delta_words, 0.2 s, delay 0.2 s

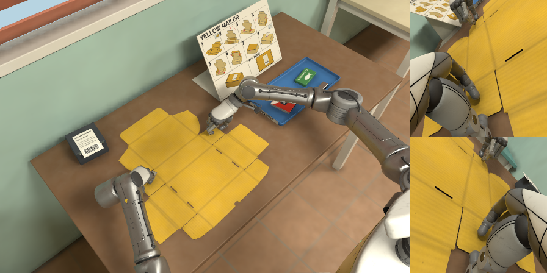R 44 1115 886, -21 98 2, -82 -17 -55, 15, tips 16 28 122, 18 72 124, 7 47 80, -11 44 71. L -215 1114 626, -2 98 21, -55 16 -82, 14, tips 16 -29 122, 18 -72 124, 7 -47 80, -11 -43 71. Base. Camera 1901, 0 79 61, 100 0 0

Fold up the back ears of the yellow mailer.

R left 5 up 14 near 3 tipnear 1 tipleft 2 close 12t500501501i500500500m500500500r500499499 L right 3 up 14 away 4 tipaway 2 cw 1 tipright 1 close 1t500500500i500500500m500500500r500500500 B500500500
